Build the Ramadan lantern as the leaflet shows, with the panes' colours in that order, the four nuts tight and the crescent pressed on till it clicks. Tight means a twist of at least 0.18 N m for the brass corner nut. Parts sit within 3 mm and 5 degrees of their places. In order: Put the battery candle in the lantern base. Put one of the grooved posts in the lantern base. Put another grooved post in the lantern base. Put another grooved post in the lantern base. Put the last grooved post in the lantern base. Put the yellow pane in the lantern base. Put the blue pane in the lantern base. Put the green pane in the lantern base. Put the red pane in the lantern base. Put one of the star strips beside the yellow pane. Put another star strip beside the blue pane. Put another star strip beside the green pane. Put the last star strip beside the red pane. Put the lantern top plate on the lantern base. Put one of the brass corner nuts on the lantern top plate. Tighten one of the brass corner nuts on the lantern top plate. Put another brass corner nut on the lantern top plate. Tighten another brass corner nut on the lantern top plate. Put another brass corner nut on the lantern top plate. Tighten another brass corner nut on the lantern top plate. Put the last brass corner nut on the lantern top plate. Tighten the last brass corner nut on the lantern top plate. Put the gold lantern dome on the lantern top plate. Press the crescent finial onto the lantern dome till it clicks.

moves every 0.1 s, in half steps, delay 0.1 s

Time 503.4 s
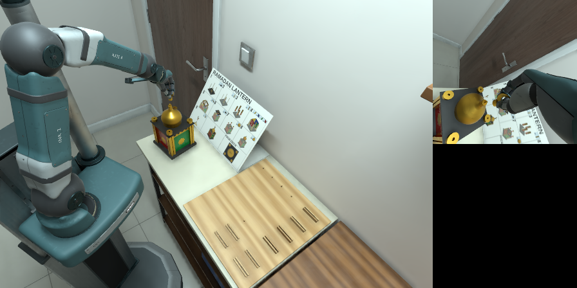C547 R463662463518598504519493598000t515540625i523555625m506554625e422565363

R496508502500498500500
hold
hold
R504482498
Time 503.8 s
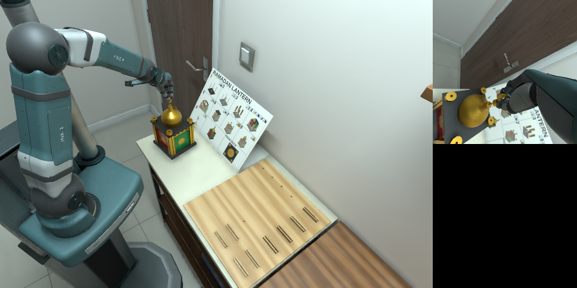C547 R462665464518598504519493598000t515540625i523555625m506554625e423565365

R512464495497502500500
R536460486490506502500
R555472482486510504500
R550498485488508505500
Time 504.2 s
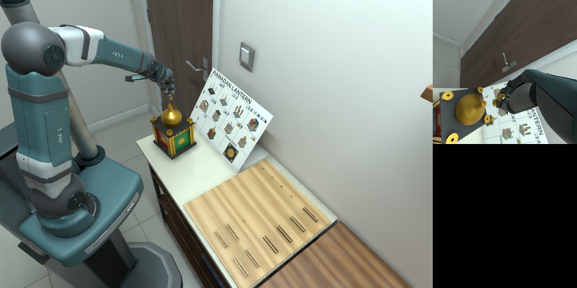C547 R465660463518598501520495598000t515540625i523555625m506554625e422565363

R531518492493504502500
R512520495
R504508495498500499500
hold
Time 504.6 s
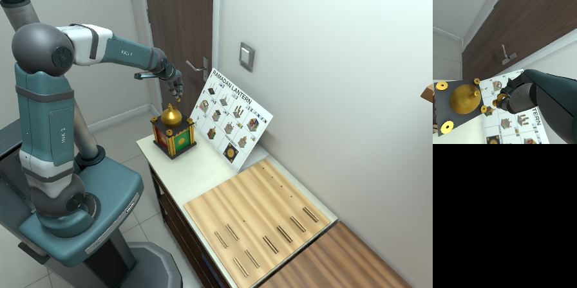C547 R471661461516599495524501597000t515540625i523555625m506554625e425566365

Rt500512496i499493497m500493497
R500500500
B494500495
B484500485
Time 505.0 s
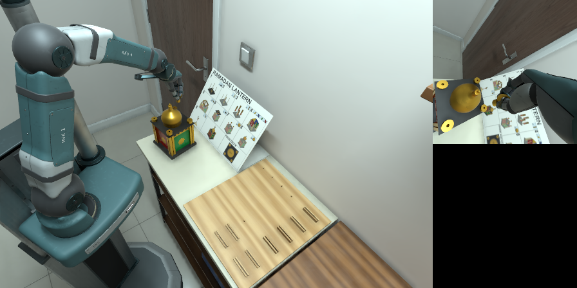C547 R472662460516599494524502597000t515540625i523555625m507554626e425566365

B471501474
R496498502 B459501463
B449502455
R500500500 B442503448
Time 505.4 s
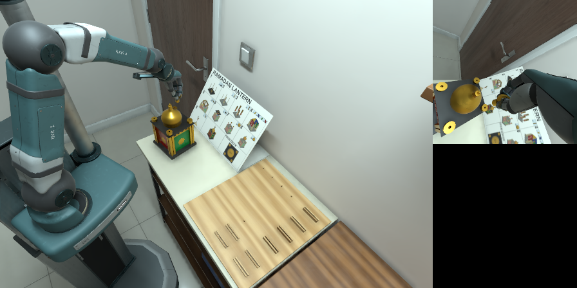C547 R470662460515599493530502595000t515540625i523554625m507554626e418566369

B436503442
B432504439
R500500500 B430504437
B431504438
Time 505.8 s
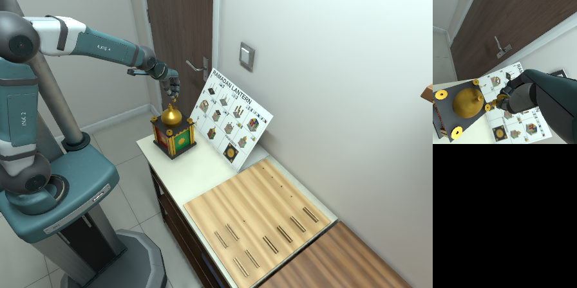C547 R467662461514599491545502589000t515540625i523554625m507554626e400566380

B434504442
B439503445
B447503453
B457502461
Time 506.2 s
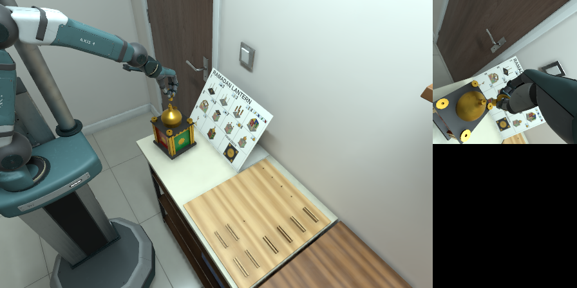C547 R463662463513599488560502580000t515540625i523554625m507554626e384566394

R501500498 B468501471
B480501484
R500500500
Rt501513496i499495498m499493496
